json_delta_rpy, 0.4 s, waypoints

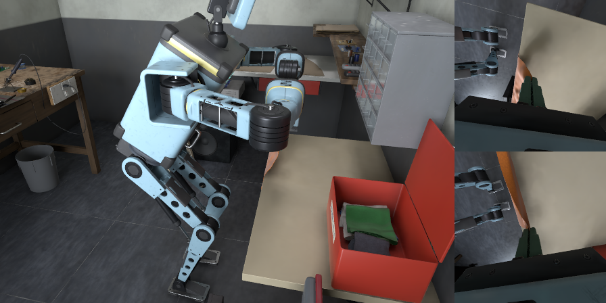R 380 -104 119, -2 1 -100, 100 0 -2, 2. L 377 118 120, 0 -9 -100, 100 0 0, 2. Base. Camera 430 -1146 672, -19 85 -49, 97 22 0

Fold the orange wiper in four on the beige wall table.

{"right": {"position": {"x": 60.2, "y": 0.3, "z": -32.1}, "rotation": {"roll": 0.0, "pitch": -8.3, "yaw": 0.0}, "grip": 0.00}, "left": {"position": {"x": 61.7, "y": 0.8, "z": -31.6}, "rotation": {"roll": 0.0, "pitch": -8.1, "yaw": 0.3}, "grip": 0.00}, "base": {"forward": -0.2, "left": 0.0, "turn_left": 0.0}}
